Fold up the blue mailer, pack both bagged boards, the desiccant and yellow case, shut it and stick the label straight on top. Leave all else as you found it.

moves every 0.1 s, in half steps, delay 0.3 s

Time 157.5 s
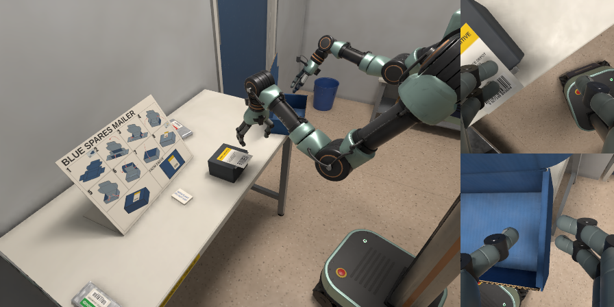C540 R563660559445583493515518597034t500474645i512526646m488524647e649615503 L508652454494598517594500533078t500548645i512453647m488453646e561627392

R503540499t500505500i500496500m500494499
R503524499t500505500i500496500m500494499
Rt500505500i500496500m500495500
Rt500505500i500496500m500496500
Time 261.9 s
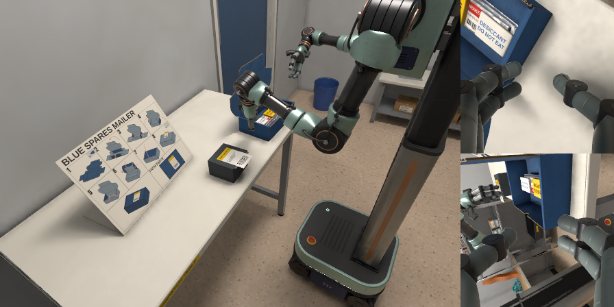C540 R559645579453542422532590529041t500470645i512529647m488529647e637609564 L507658486511592538488539409032t500525646i512476647m488476647e563625419

R453468476466506488500 L499504515503522503500
R454466474466506488500 L500504513503522503500
R454466474466504488500 L500504513505520504500
R455464472465502486500 L501502515505520504500
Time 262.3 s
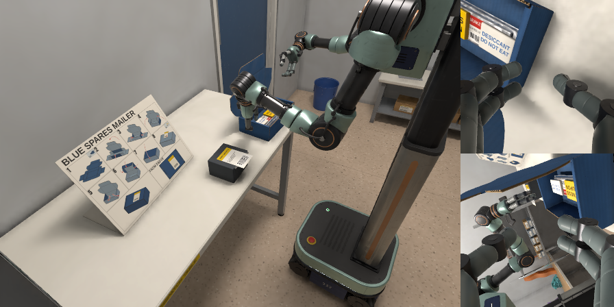C540 R548639574450524417540592502041t500470645i512529647m488529647e627607564 L507659490515591538473541413032t500525646i512476647m488476647e561624424

R455460472465500486500 L501502515505522504500
R457460471467498487500 L501502515505522504500
R458458469467496487500 L501504515504520501500
R472470478476498490500 L501502509502514501500
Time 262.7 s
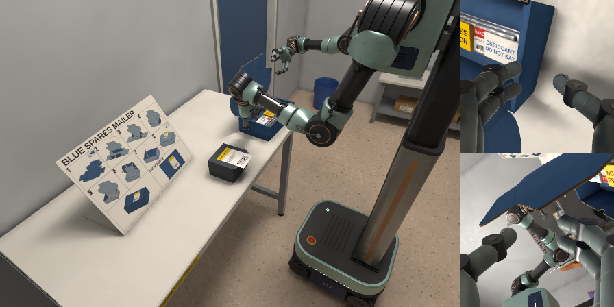C540 R536630568449504414550583475041t500470645i512529647m488529647e618604562 L507660494519590538456543421032t500525646i512476647m488476647e560623427

hold
hold
R505496497
hold
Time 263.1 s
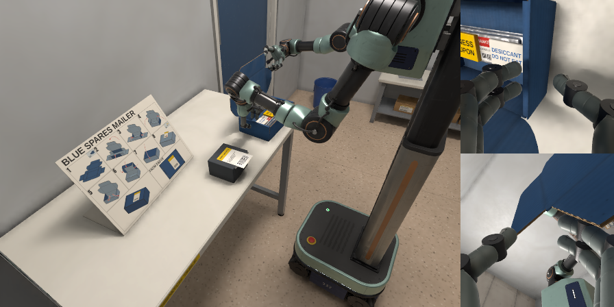C540 R529624564451492413556573461041t500470645i512529647m488529647e612602561 L507661496523590538448544427032t500525646i512476647m488476647e558623430

hold
R488498479 L501514498
R474498457 L503528499
R469498449 L503528499
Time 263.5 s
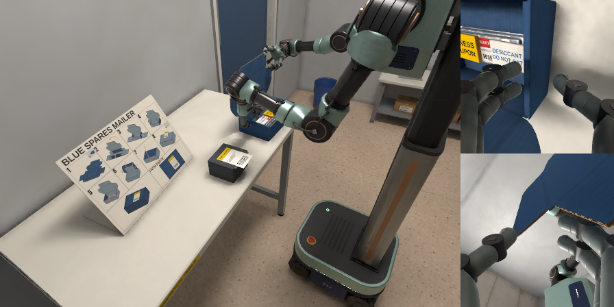C540 R530624564451492413556574462041t500470645i512529647m488529647e612602561 L507661496523590538448544427032t500525646i512476647m488476647e558623430

R472498452501500503500 L501520498
R485500470508500513500
R500502487515500524500 Li500501500
R508502494519500530500 L503508499
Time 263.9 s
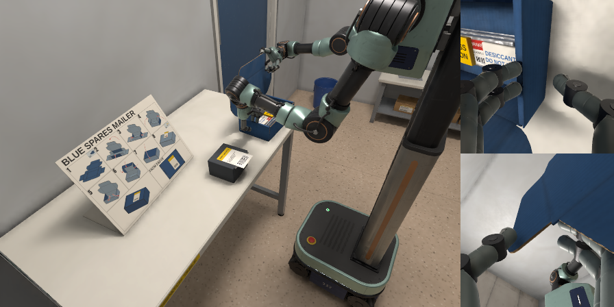C540 R523623555451492413555574462041t500470645i512529647m488529647e610605555 L507666497523590538448544427033t500525646i512475647m488476647e559623429

R510504495519500530500 Li500502499m500501499
R511504493519500530500 L503508499499500502500i500503500
R513504492521500530500 Li500503500m500502500
R514504490521500530500 Lm500502500
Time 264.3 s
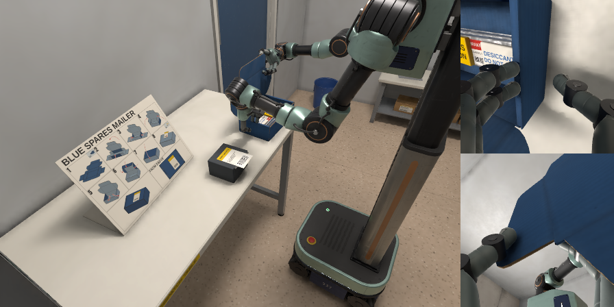C540 R524624553452494413541586471042t500470645i512529647m488529647e610606554 L507666497523589538448545427033t500525646i512474647m488475647e559623429

R514508490519500530500t500502500 Li500504500
R513510492521500530500
R513512492521498530500t500504500 Li500505500m500502500
R514514490523498531500t500505499i500501499
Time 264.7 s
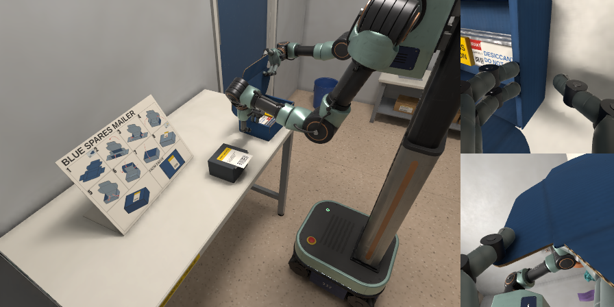C540 R527626551452497412518598487044t500468646i512529647m488529647e614609552 L507666497523589539448545428033t500525646i512474646m488475646e559623429

R514518490523500531500i500502499
R516522491523500533500t500507499 Li500506500
R515526492521500530500t500505499i500501500m500499500 Li500507499m500503500
R511538493518500523500t500507498i500498500m500497499
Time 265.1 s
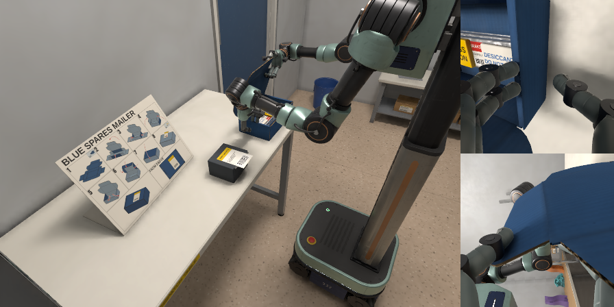C540 R530628549453500412498600501045t500466646i512527646m488529647e617612550 L507666497522589539448545428033t500525646i512474647m488475646e559623429

R506552496512498515500t500511498i500495500m500494499 Li500507499
R492556504503498503500t500517496i500492498m500491498 Li500508499
R482552511496500492500t500520495i500492498m500491498
R485536508497500490500t500519496i500496499m500495499 Lm500502501
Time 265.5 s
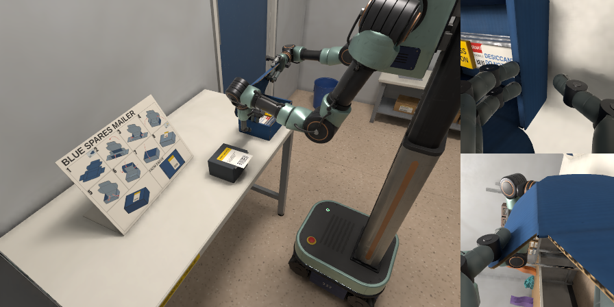C540 R532634547452502412479597514046t500463646i512525646m488527646e619613549 L507666497522589539448545428033t500525646i512474647m488476646e559623429

R495518503t500507500i500510502m500509502
Rt500505500 Li500509498
Lm500502500
hold
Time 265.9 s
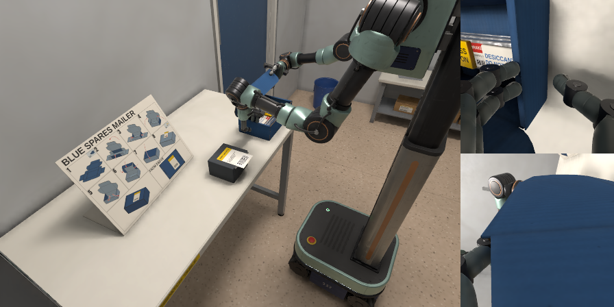C540 R530642548453502412481598512033t500470645i512520645m488521645e612608552 L507666497523589539448545428033t500525646i512474647m488476647e559623429

Li500509498
R500498500501498498500t500505499
R499482502502494501500
R499464502503490503500 Li500510498m500501500
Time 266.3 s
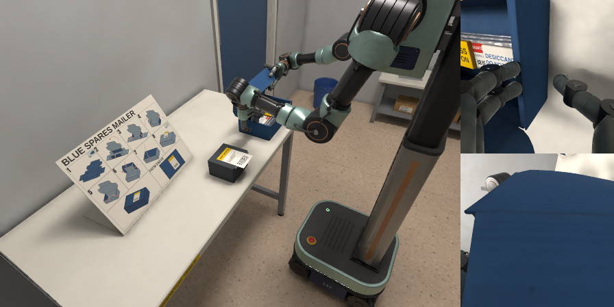C540 R530642549453502412481597513043t500468646i512529646m488529647e612608552 L507666497523589539448545428032t500525646i512475647m488477647e559623429

R499460502496490492500t500506499
R499464502486496478500
R499468502482498471500
R501472503481500468500
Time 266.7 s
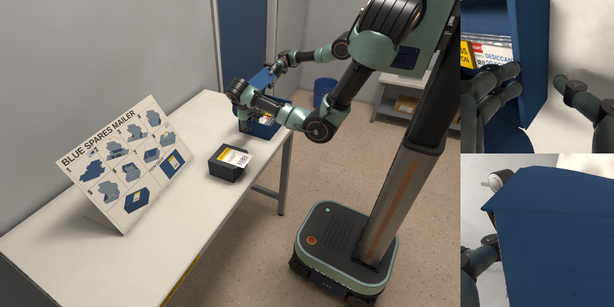C540 R530637549457503410480597513042t500469646i512529646m488529647e611607553 L507666497523589539448545428032t500525646i512475647m488477647e559623429

R509476516484500473500t500501500 Li500511497
R522484535487500481500
R536488561t500499500 Lm500501500
R543494572499500497500t500497500 Lm500500499
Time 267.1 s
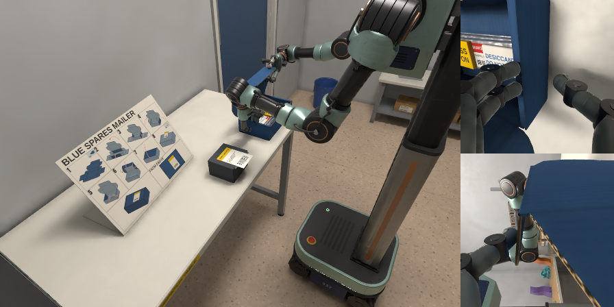C540 R530631550459500409501600500038t500473645i512529646m488529647e612607554 L507666497523589539448545428032t500525646i512475647m488477647e559623429

R528496548 Lm500499500
R510498514 L500508494m500499500
Li500511498
Lm500499501
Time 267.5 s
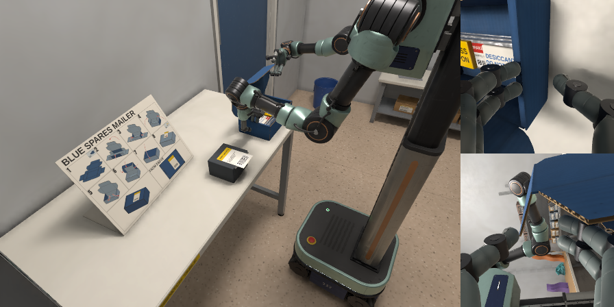C540 R539629564458499409507600495041t500471645i512529646m488529647e614602562 L507666497523589539448545428031t500525646i512476646m488477646e559623429

hold
R499498496
R503498499507498504500t500504500i500496500m500495500 L500500494t500497499i500505499m500501500
R509496505518496515500 L500488494t500494498m500504499
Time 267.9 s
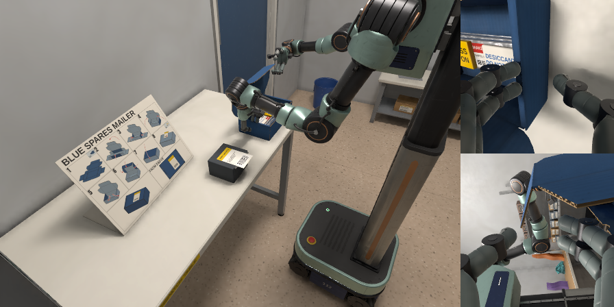C540 R539629564459499409507600496041t500470645i512529646m488529647e614602562 L507666497523589539448545428032t500525646i512475647m488476646e559623429

R513492511527496520500t500504500i500495500m500495500 L496474492497492497500
R516492510529494520500t500504500i500496500m500495500 L491460490499480491500t500495499i500503499m500504499
R518492510530492523500t500501500i500500501m500499500 L486456487498470489500t500496499i500503499m500504499
R516492510530492523500t500507498i500495499m500494498 L484456484498468487500t500503502i500498501m500498501
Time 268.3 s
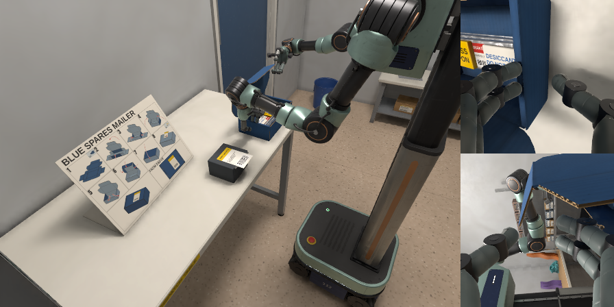C540 R539629565460505408500600505035t500473645i512526646m488525647e615603563 L507665497523590538449544427026t500521644i512479646m488478646e559623429

R516494510529492520500t500502500i500497500m500499500 L484456484499470485500t500504502i500499501m500498501
R516492510529492520500t500505499i500495499m500496499 L486456485497468484500
R516492510529490520500t500499501i500500501m500501501 L489456483497468484500
R516492510529490520500 L491454484498470482500
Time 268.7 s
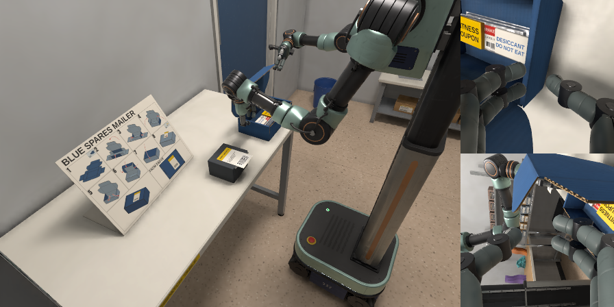C540 R543628568464521409482594530024t500479644i512521646m488520646e619604563 L503654494522588542473547416024t500521645i512479646m488479646e554622425

R514492509529490520500i500501500 L491454482498470482500
R510494508527488520500 L493454483496470482500
R509496505529488520500 L495454484496470482500
R507498504529488520500 L496458486496470482500
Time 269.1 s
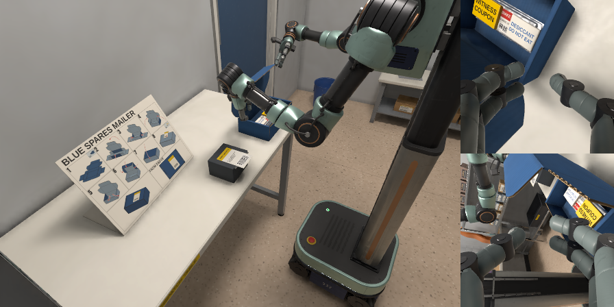C540 R546627570466536413465581547025t500478645i512521647m488520647e622605564 L501644491523586545500547412025t500522646i512479646m488479646e548620420

R503500505530486518500 L496462486496470482500
R499500504530486518500 L493464489494470481500
R493500502528488518500 L491470495494470481500
R489504501528486518500 L490476499494470481500
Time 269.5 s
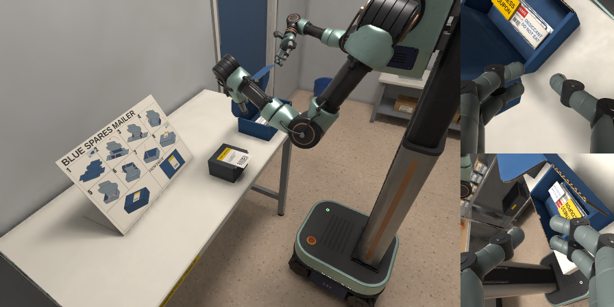C540 R547628572468550420449562559025t500478645i512521646m488521647e624605564 L499635488524585548527541413025t500522646i512479646m488479646e543618416

R487506502530486518500 L486484504494472481500
R483506501530486518500 L482488509496470482500
R478506501530486518500 L478494514496470482500
R478504503530486518500 L477500518494472481500
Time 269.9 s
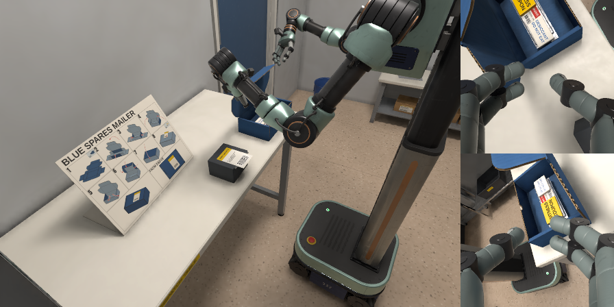C540 R545629573468562429436541565025t500478645i512521646m488521647e622606563 L497630488525584549551531420025t500522646i512479646m488479646e539615416

R478502503530484517500 L475502523494470481500
R480502504528484516500 L475504523494470481500
R479500506528484516500 L477504524494472481500
R481498506531484515500 L479504525494472481500
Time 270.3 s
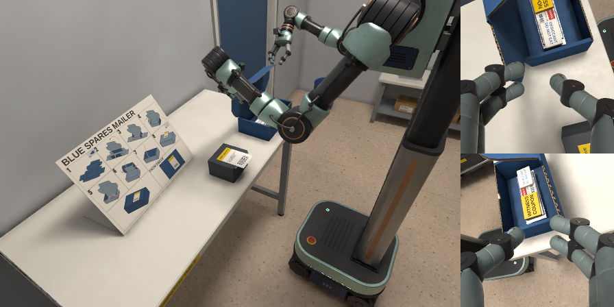C540 R540631574466573440424517563025t500478645i512521646m488521647e619607560 L491630492526582551571519433025t500522646i512479646m488479646e536613420

R485496506524488510500 L485502518496478486500
R493496502511494506500 L496500507497490495500
L500498500
hold
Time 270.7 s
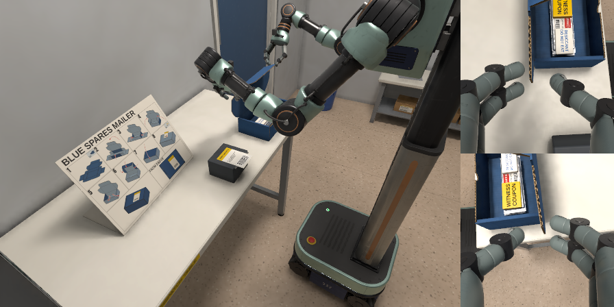C540 R535631576465580451417498556025t500478645i512521646m488521647e616607557 L487631497527581552584506447025t500522646i512479646m488479646e534611426

hold
hold
R493518483500498500500 L506518508502498501500
R482534471 L509536516
